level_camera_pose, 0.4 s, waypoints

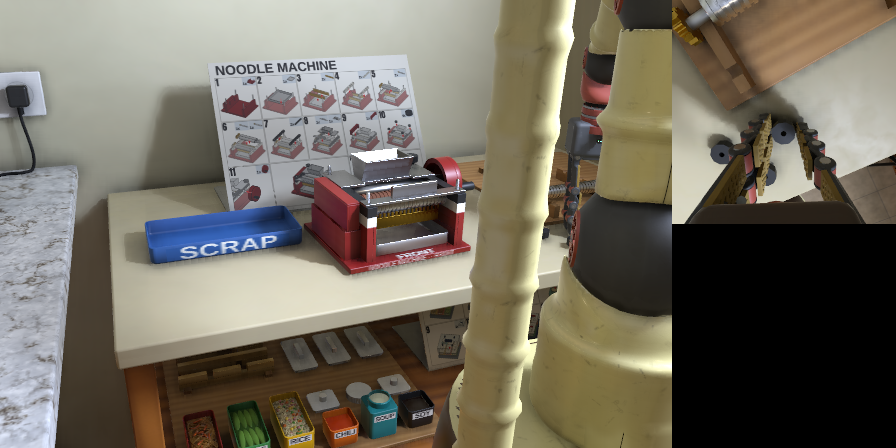R 436 407 998, 0 100 -1, 99 0 -11, 29. Camera 432, 0 38 92, 100 0 0
R609602500500600499599500489029

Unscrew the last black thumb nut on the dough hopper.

R609600500500600499599500489041
